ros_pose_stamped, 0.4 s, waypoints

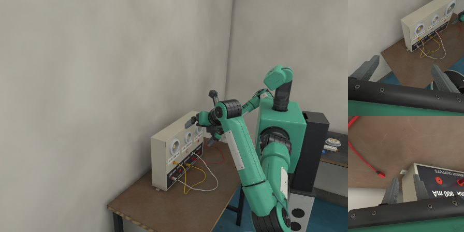R 475 -463 86, 54 16 -83, -28 96 0, 32. L 387 385 616, 56 -54 -63, -81 -54 -25, 110. Camera 206 1312 1048, 28 -88 -38, -95 -31 1
right_pose: {position: {x: 0.4745, y: -0.4629, z: 0.0860}, orientation: {x: -0.135, y: 0.946, z: 0.041, w: 0.292}}
right_gripper: {position: 0.0318}
left_pose: {position: {x: 0.3870, y: 0.3853, z: 0.6155}, orientation: {x: 0.769, y: -0.471, z: 0.420, w: 0.095}}
left_gripper: {position: 0.1100}

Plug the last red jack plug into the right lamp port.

right_pose: {position: {x: 0.5112, y: -0.5203, z: 0.0696}, orientation: {x: -0.222, y: 0.927, z: 0.071, w: 0.294}}
left_pose: {position: {x: 0.3877, y: 0.3852, z: 0.6154}, orientation: {x: 0.769, y: -0.471, z: 0.421, w: 0.095}}
